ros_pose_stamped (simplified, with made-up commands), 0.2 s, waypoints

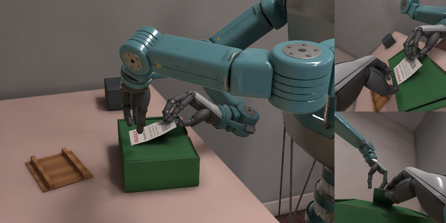R 489 -43 112, 90 34 -27, 38 -31 87, 0, tips 15 42 123, 21 51 125, 4 56 125. L 580 -3 134, 0 0 -100, -12 99 0, 25, tips 15 -27 125, 21 -67 126, 4 -67 125. Base. Camera 733 836 525, -24 -89 -39, -97 26 0
right_pose: {position: {x: 0.4885, y: -0.0434, z: 0.1119}, orientation: {x: 0.585, y: 0.542, z: 0.560, w: 0.227}}
right_gripper: {position: 0.0000}
right_thumb: {thumb_x: 0.0155, thumb_y: 0.0417, thumb_z: 0.1231}
right_index: {index_x: 0.0213, index_y: 0.0512, index_z: 0.1253}
right_middle: {middle_x: 0.0039, middle_y: 0.0564, middle_z: 0.1247}
left_pose: {position: {x: 0.5800, y: -0.0030, z: 0.1343}, orientation: {x: 0.058, y: -0.998, z: -0.001, w: 0.002}}
left_gripper: {position: 0.0253}
left_thumb: {thumb_x: 0.0150, thumb_y: -0.0267, thumb_z: 0.1246}
left_index: {index_x: 0.0213, index_y: -0.0668, index_z: 0.1258}
left_middle: {middle_x: 0.0041, middle_y: -0.0671, middle_z: 0.1250}
base: {forward: 0.0000, left: 0.0000, turn_left: 0.000}

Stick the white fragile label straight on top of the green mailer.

right_pose: {position: {x: 0.4854, y: -0.0436, z: 0.1039}, orientation: {x: 0.585, y: 0.542, z: 0.559, w: 0.226}}
right_gripper: {position: 0.0005}
right_thumb: {thumb_x: 0.0164, thumb_y: 0.0477, thumb_z: 0.1210}
right_index: {index_x: 0.0206, index_y: 0.0430, index_z: 0.1217}
right_middle: {middle_x: 0.0040, middle_y: 0.0546, middle_z: 0.1230}
left_pose: {position: {x: 0.5775, y: -0.0437, z: 0.1183}, orientation: {x: 0.041, y: -0.999, z: -0.001, w: 0.002}}
left_gripper: {position: 0.0255}
left_thumb: {thumb_x: 0.0148, thumb_y: -0.0267, thumb_z: 0.1247}
left_index: {index_x: 0.0214, index_y: -0.0675, index_z: 0.1258}
left_middle: {middle_x: 0.0040, middle_y: -0.0672, middle_z: 0.1250}
